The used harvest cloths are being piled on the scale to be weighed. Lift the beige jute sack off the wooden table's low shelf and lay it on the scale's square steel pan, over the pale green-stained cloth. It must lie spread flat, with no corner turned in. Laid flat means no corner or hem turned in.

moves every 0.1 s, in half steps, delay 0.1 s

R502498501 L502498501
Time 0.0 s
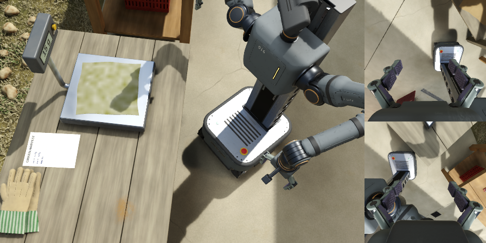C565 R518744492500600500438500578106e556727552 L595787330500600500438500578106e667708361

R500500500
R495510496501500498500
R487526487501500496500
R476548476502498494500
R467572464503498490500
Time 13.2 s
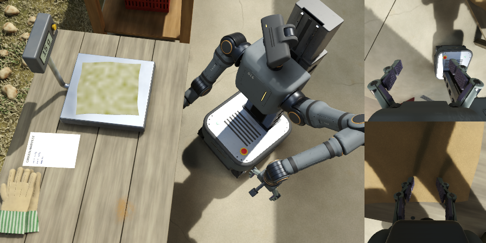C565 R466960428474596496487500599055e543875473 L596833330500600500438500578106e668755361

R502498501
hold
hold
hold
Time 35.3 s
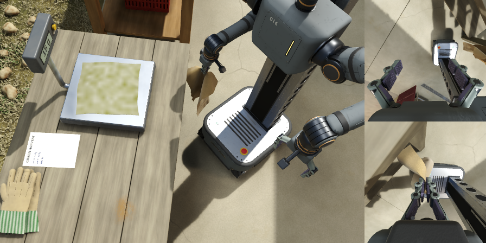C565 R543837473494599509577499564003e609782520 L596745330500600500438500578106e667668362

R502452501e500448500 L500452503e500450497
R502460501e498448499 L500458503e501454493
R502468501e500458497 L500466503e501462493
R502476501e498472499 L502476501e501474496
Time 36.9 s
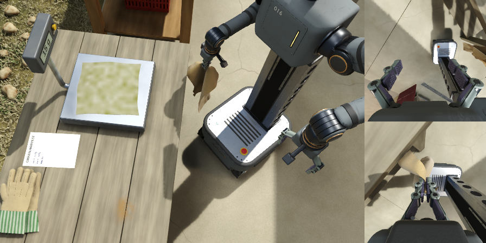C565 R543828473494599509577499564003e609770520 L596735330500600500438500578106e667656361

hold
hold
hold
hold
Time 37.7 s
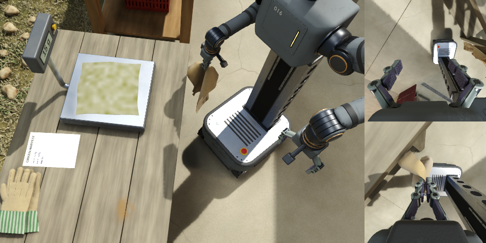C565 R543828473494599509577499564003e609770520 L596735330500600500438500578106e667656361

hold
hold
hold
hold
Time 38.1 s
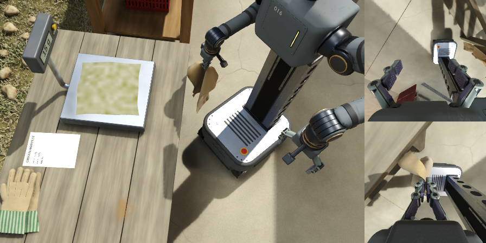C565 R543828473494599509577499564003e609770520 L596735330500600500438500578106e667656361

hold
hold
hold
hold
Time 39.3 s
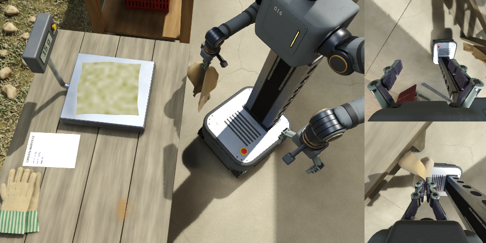C565 R543828473494599509577499564003e609770520 L596735330500600500438500578106e667656361

hold
hold
hold
hold
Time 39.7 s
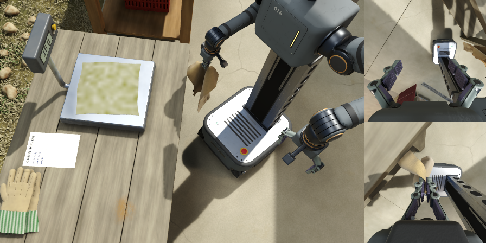C565 R543828473494599509577499564003e609770520 L596735330500600500438500578106e667656361

hold
hold
hold
hold
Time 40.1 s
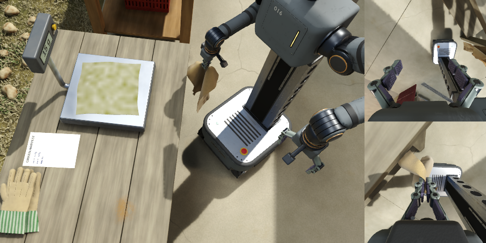C565 R543828473494599509577499564003e609770520 L596735330500600500438500578106e667656361

hold
hold
hold
R501498498500506500500
R500496497500512497500
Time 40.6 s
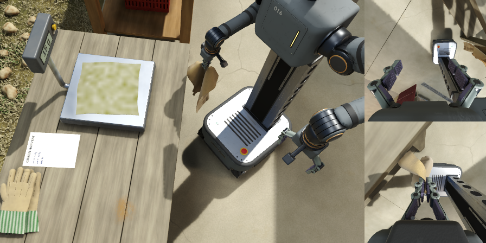C565 R543828473494599509577499564003e609770520 L596735330500600500438500578106e667656361

R499494492501522496500
R497492488499530494500
R497492485501536493500
R498490483501540493500
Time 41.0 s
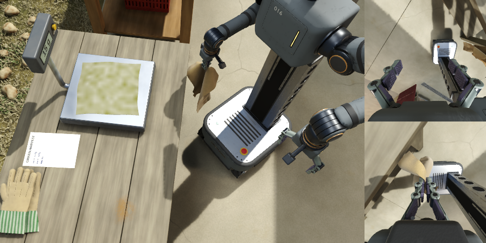C565 R543827472497599510583497556003e607772518 L596735330500600500438500578106e667656361

R498490483501542493500
R498490483499544494500
R496490482499544494500
R496490482500544497500
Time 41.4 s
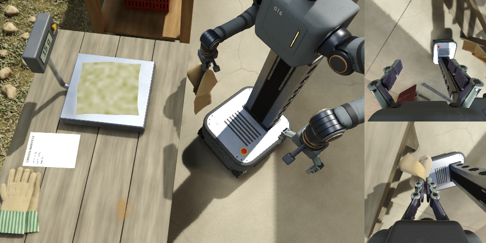C565 R542826469503599510594494535003e603775515 L596735330500600500438500578106e667656361

R498490483500542497500
R498490483498542499500
R498490483498542499500
R495490484497544500500
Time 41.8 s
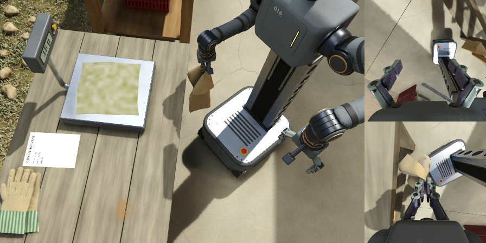C565 R542824466507599508599492511003e600777512 L596735330500600500438500578106e667656361

R490484480495540504500
R487480477494538505500
R484476475491530505500
R484476478492524507500
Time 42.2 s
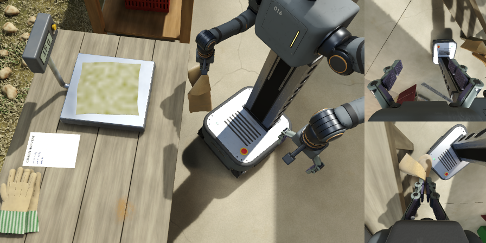C565 R540822462507600504599493487003e598779511 L596735330500600500438500578106e667656361

R488480486494516505500
R492486491495512504500
R495492496
hold
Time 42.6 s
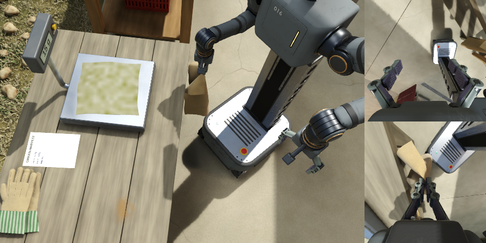C565 R538819459505600500597495476003e596779510 L596735330500600500438500578106e667656361

hold
hold
hold
hold
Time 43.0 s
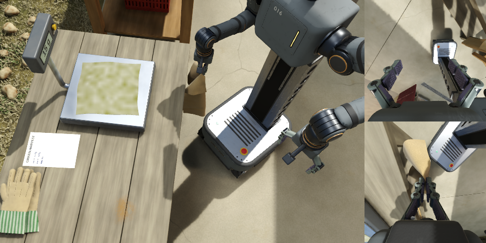C565 R538819459505600499597495475003e596780511 L596735330500600500438500578106e667656361

hold
hold
hold
hold
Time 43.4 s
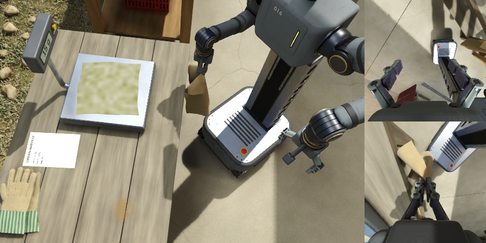C565 R538819459505600499597495475003e596779511 L596735330500600500438500578106e667656361

hold
hold
hold
hold
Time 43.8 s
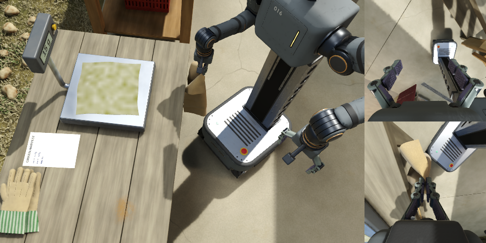C565 R538819459505600499597495475003e596779511 L596735330500600500438500578106e667656361

hold
hold
hold
hold
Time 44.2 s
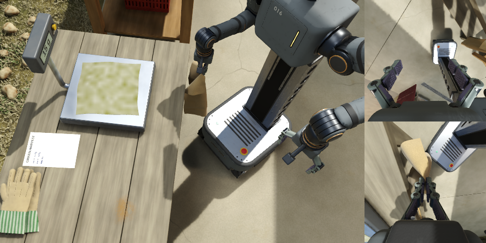C565 R538819459505600499597495475003e596779511 L596735330500600500438500578106e667656361

hold
hold
hold
hold
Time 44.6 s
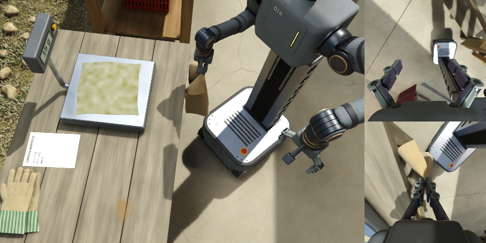C565 R538819459505600499597495475003e596779511 L596735330500600500438500578106e667656361

hold
hold
hold
hold
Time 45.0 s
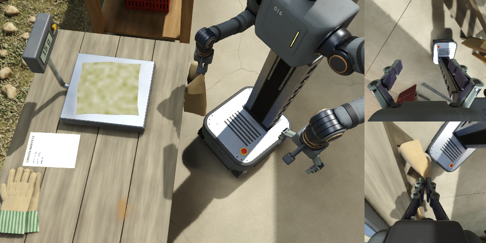C565 R538819459505600499597495475003e596779511 L596735330500600500438500578106e667656361

hold
hold
hold
hold
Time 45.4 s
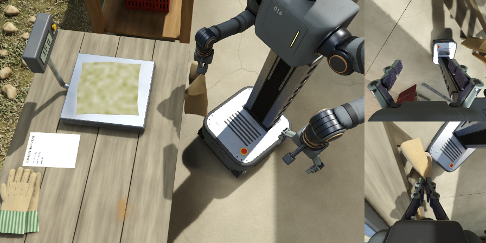C565 R538819459505600499597495475003e596779511 L596735330500600500438500578106e667656361

hold
hold
hold
hold
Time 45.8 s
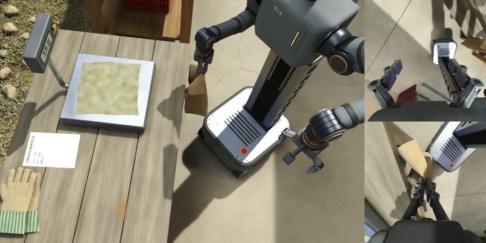C565 R538819459505600499597495475003e596779511 L596735330500600500438500578106e667656361

hold
hold
hold
hold
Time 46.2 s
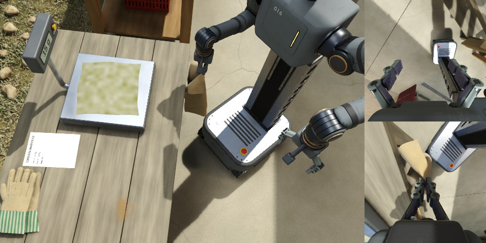C565 R538819459505600499597495475003e596779511 L596735330500600500438500578106e667656361

hold
hold
hold
hold
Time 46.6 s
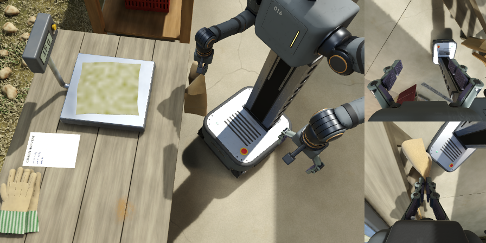C565 R538819459505600499597495475003e596779511 L596735330500600500438500578106e667656361

hold
hold
hold
hold
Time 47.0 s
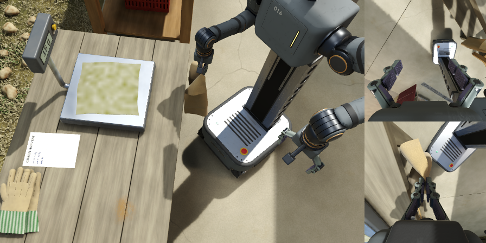C565 R538819459505600499597495475003e596779511 L596735330500600500438500578106e667656361

hold
hold
hold
hold
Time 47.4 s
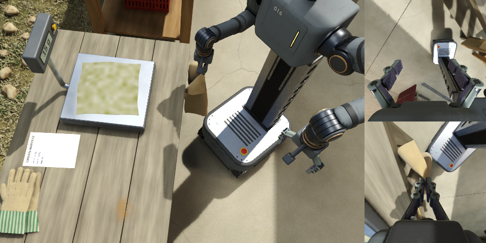C565 R538819459505600499597495475003e596779511 L596735330500600500438500578106e667656361

hold
hold
hold
hold
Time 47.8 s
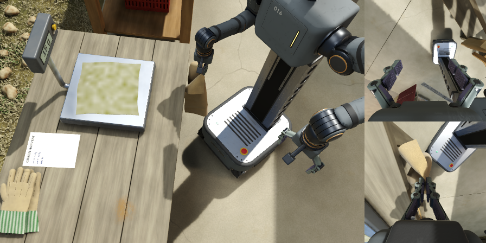C565 R538819459505600499597495475003e596779511 L596735330500600500438500578106e667656361

hold
hold
hold
hold
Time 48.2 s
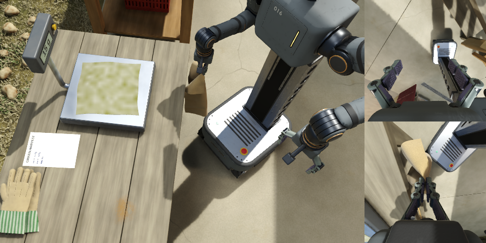C565 R538819459505600499597495475003e596779511 L596735330500600500438500578106e667656361

hold
hold
hold
hold
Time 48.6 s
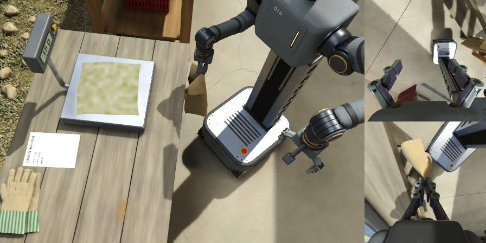C565 R538819459505600499597495475003e596779511 L596735330500600500438500578106e667656361

hold
hold
hold
hold
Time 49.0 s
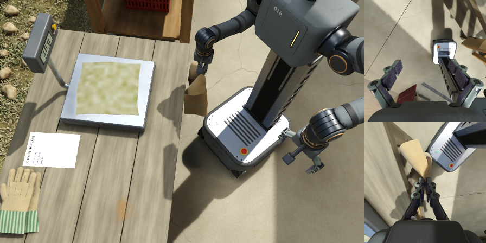C565 R538819459505600499597495475003e596779511 L596735330500600500438500578106e667656361

hold
hold
hold
R493498502500498503500
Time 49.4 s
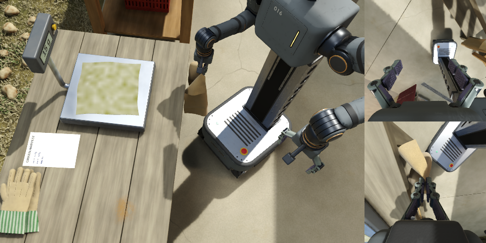C565 R538819459505600499597495475003e596779511 L596735330500600500438500578106e667656361

R482496504502496507500
R464492505503492512500
R448488505503488515500
R437486507505486516500
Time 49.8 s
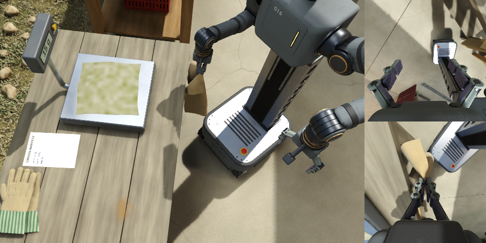C565 R535818459502600500597498477003e594780510 L596735330500600500438500578106e667656361

R430486506507486518500
R428486508508488516500
R427486507508490516500
R427486507506492515500
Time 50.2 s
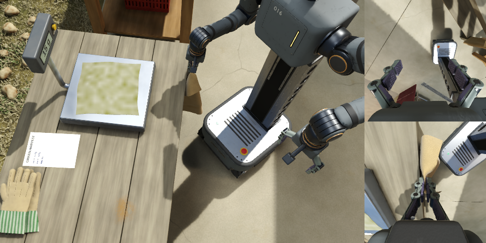C565 R524816460492600503598508484003e584781513 L595735330500600500438500578106e667656361

R427486507506494515500
R432488506505496514500
R441490505504496511500
R454492505
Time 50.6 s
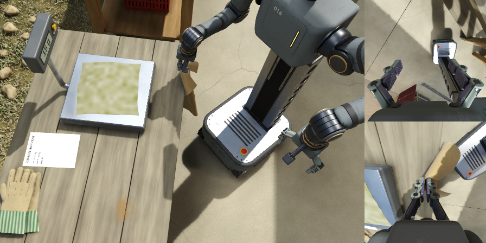C565 R512814461484599507598516489003e573781515 L596735330500600500438500578106e667656361

R469494504501498506500
R483496502
hold
R499498502
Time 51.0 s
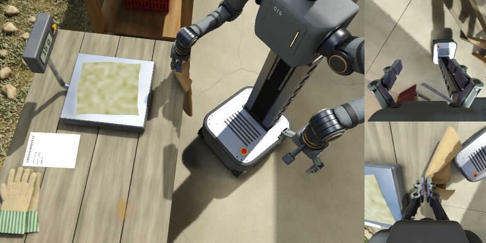C565 R506813461481598508598520490003e567781517 L595735330500600500438500578106e667656361

hold
hold
hold
hold
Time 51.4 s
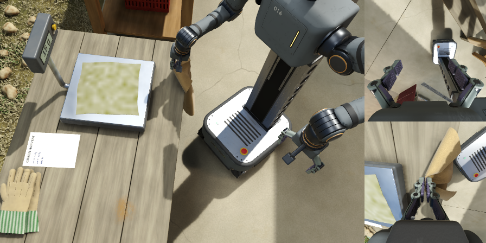C565 R505813461481598507597520490003e567781517 L596735330500600500438500578106e667656361

hold
hold
hold
hold
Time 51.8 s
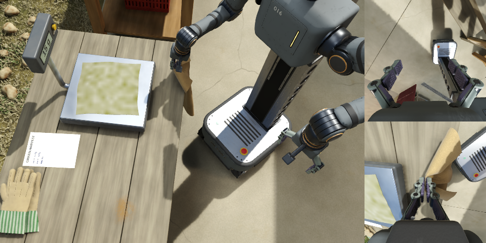C565 R505813461481598507597520490003e567781517 L596735330500600500438500578106e667656361

hold
hold
hold
hold
